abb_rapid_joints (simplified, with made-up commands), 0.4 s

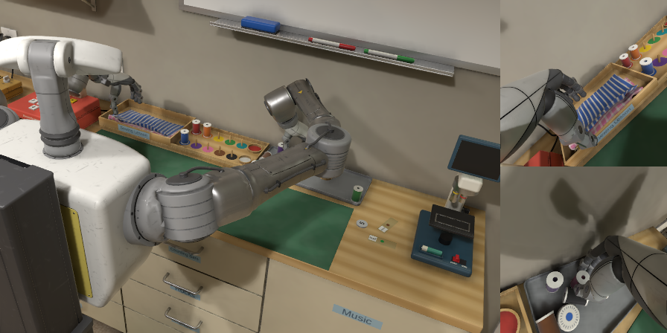R joints 78 44 -69 65 -123 81 -84, 790 -224 45, 7 20 -98, 57 -81 -12, 21, tips 16 33 134, 25 70 136, 6 70 135, -11 65 131. L joints 101 83 -121 117 43 -26 74, 672 339 119, 13 -3 -99, -96 23 -14, 77, tips 11 -4 134, 25 -97 135, 6 -98 135, -12 -98 131. Torso joints 611. Base. Camera -465 -562 851, 77 30 -56, 40 -91 7
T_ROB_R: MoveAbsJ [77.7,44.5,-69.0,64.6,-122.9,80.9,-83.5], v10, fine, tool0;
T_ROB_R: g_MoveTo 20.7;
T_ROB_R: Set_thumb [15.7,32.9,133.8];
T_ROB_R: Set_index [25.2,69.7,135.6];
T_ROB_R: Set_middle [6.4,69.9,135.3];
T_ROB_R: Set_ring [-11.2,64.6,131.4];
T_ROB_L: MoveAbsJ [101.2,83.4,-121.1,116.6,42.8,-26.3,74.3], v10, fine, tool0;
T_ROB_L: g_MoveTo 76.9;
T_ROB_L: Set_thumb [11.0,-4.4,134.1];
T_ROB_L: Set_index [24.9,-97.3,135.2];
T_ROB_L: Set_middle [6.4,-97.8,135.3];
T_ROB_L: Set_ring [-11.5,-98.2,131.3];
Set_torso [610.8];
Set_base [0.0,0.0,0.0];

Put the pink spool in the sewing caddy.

T_ROB_R: MoveAbsJ [80.6,45.6,-68.3,65.4,-121.1,83.8,-84.5], v100, fine, tool0;
T_ROB_R: g_MoveTo 5.8;
T_ROB_R: Set_thumb [16.7,45.0,129.8];
T_ROB_R: Set_index [24.0,60.8,133.3];
T_ROB_R: Set_middle [6.4,64.9,133.3];
T_ROB_R: Set_ring [-11.3,65.3,131.4];
T_ROB_L: MoveAbsJ [101.2,83.4,-121.1,116.7,42.8,-26.3,74.3], v10, fine, tool0;
T_ROB_L: g_MoveTo 76.8;
T_ROB_L: Set_thumb [10.9,-5.0,133.3];
T_ROB_L: Set_index [24.8,-96.9,135.1];
T_ROB_L: Set_middle [6.4,-97.9,135.3];
T_ROB_L: Set_ring [-11.5,-98.4,131.3];
Set_base [0.1,-0.2,0.0];
